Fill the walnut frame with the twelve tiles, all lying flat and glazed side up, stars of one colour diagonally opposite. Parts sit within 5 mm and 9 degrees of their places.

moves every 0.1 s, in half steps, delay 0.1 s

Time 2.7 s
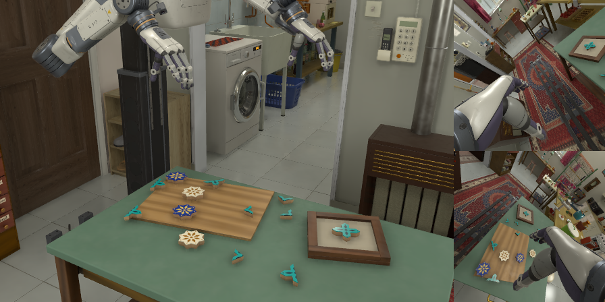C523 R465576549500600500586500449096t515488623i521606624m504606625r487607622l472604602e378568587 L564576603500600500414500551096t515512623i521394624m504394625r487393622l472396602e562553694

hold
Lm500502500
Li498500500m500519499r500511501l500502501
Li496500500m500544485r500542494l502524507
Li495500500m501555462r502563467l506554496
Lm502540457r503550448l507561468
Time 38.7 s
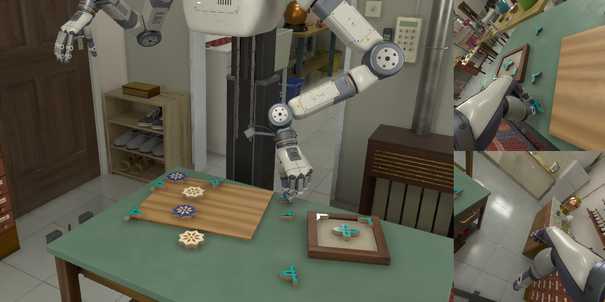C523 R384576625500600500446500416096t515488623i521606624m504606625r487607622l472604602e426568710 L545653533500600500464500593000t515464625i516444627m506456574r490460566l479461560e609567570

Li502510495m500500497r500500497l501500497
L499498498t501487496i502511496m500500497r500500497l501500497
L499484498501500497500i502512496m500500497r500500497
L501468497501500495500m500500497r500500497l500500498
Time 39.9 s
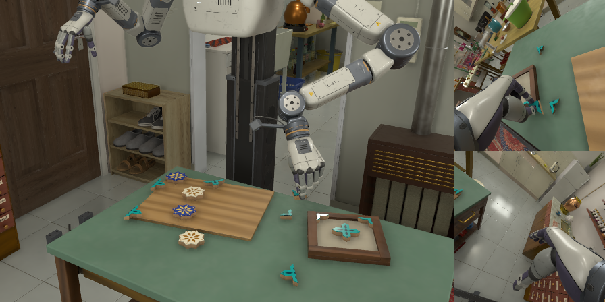C523 R384576625500600500446500416096t515488623i521606624m504606625r487607622l472604602e426568710 L551639510511599502483499599000t515463624i517445626m506456564r490459557l478459552e613553556

L522502401500526493500
L522506401499526494500t503488496r499498499
L520512409498524492500
L518516420498522492500
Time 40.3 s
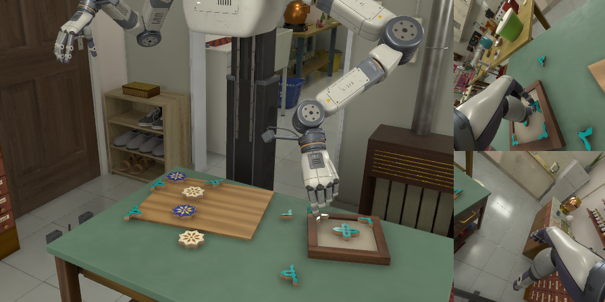C523 R384576625500600500446500416096t515488623i521606624m504606625r487607622l472604602e426568710 L556639488517599500504500600000t515463624i517445626m506455563r490458556l478459551e611549549

L511520444500516496500
L508522463499510498500
L504514484
hold
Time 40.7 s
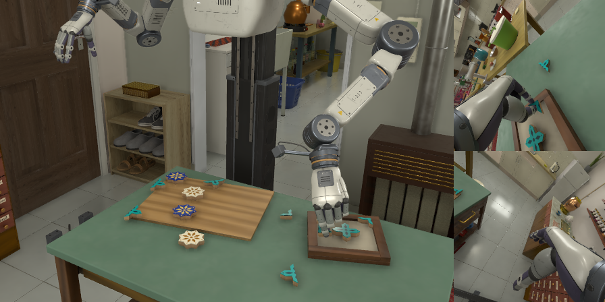C523 R384576625500600500446500416096t515488623i521606624m504606625r487607622l472604602e426568710 L559643474521598497516499599000t515463624i517445626m506455563r490457556l478459551e607552546

L498500501
hold
L500500500
hold
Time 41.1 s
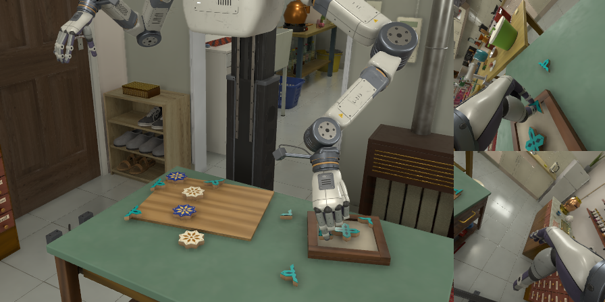C523 R384576625500600500446500416096t515488623i521606624m504606625r487607622l472604602e426568710 L559644474521598497516500599000t515463624i517445626m506455563r490457556l478459551e607553546

hold
L501502502498492501500
L501504502496486500500
L499508503495490499500
L498512501493496500500
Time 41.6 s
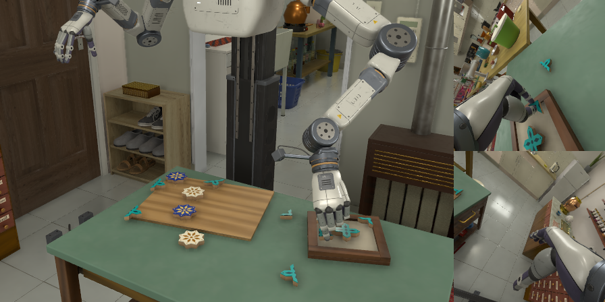C523 R384576625500600500446500416096t515488623i521606624m504606625r487607622l472604602e426568710 L559644474521598496511501599000t515463624i517445626m506455563r490457556l478459551e606554547

L500516500
L500516500496502500500
L497514499
L497510499497500499500
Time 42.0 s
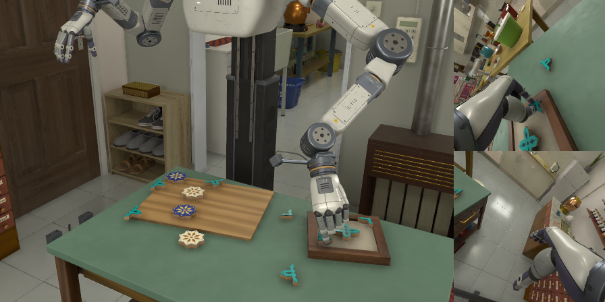C523 R384576625500600500446500416096t515488623i521606624m504606625r487607622l472604602e426568710 L559647474521597493510505599000t515463624i517445626m506455563r490457556l478459551e605557549

hold
L499500498
hold
hold
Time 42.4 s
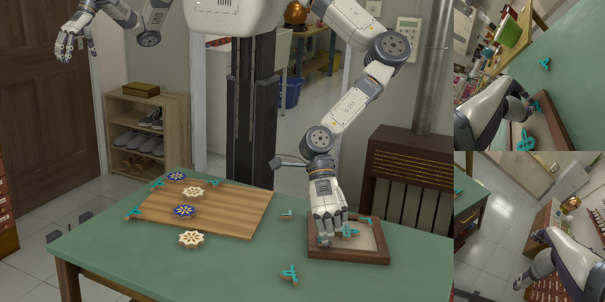C523 R384576625500600500446500416096t515488623i521606624m504606625r487607622l472604602e426568710 L559648474521597491510507599000t515463624i517445626m506455563r490457556l478459551e604558549

hold
Lt502494499i501507498
Lt501500500i500501500
Lt500502500i500498500
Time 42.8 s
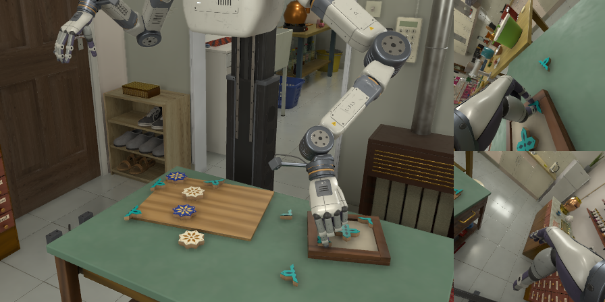C523 R384576625500600500446500416096t515488623i521606624m504606625r487607622l472604602e426568710 L559648474521597491510507599000t515463624i517445626m506455563r490457556l478459551e604558549

Lt500504500i500496500
Lt500504500i499495500
hold
Lt500501500i499497500m500502503r500502504l500500503
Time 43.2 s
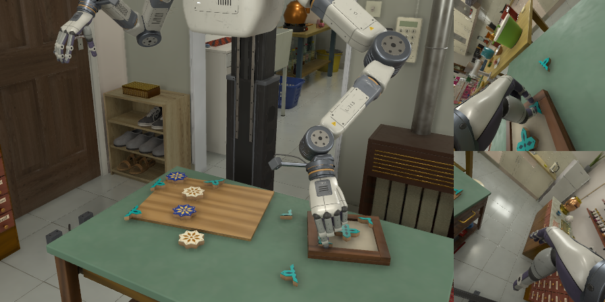C523 R384576625500600500446500416096t515488623i521606624m504606625r487607622l472604602e426568710 L558648474521597491510507599006t515468625i516440626m506455563r490457556l478459551e604558549

Lm500501503r500501504l500501503
Lm500501507r500502507l501502506
Lm500500504r500501504
Lr500500503l500500503
